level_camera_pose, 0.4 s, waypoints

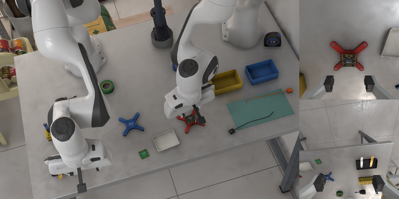R -348 1378 638, 0 100 0, -99 0 -15, 80. L 11 1539 945, 0 100 0, -91 0 -41, 52. Camera 2466, -8 83 55, 100 10 0
R413844409500600500401500485080 L503885486500600500409500459052

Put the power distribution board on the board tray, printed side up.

L503897486500600500409500458052
